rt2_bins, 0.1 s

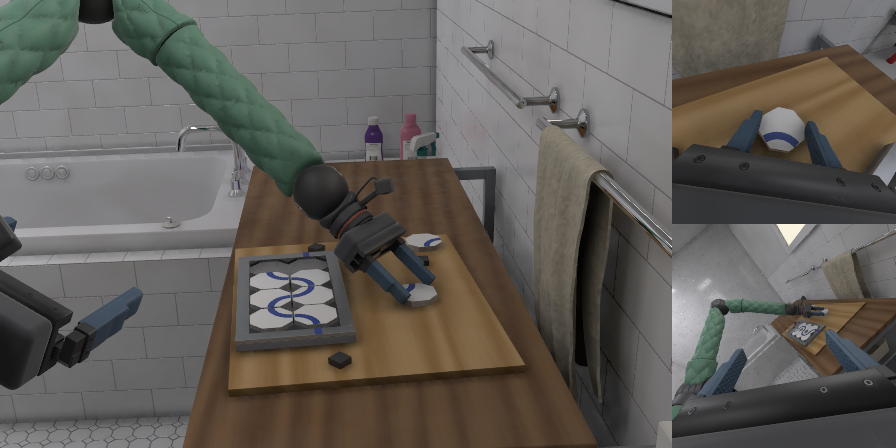R 629 -49 1150, 8 99 -10, 91 -12 -41, 110. L 831 536 873, 75 -35 -57, -43 -90 -1, 60. Base. Camera 970 -573 1404, -21 91 -36, 98 21 -4

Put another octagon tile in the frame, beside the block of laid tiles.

0 128 128 128 128 128 128 0 125 129 135 128 128 128 134 128 128 128
